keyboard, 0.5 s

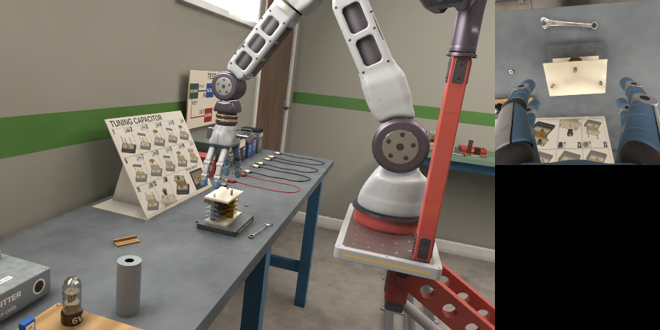R -43 305 1155, 0 100 0, -37 0 -93, 126, tips 18 -73 147, 18 73 147, -18 73 147, -18 -73 147. Base. Camera 442, 2 22 97, 100 -9 0

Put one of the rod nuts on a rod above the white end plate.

> a21 r4 w2 e48 x30 thumb 0 13 0 index 0 -18 0 middle 0 -17 0 ring 0 17 0
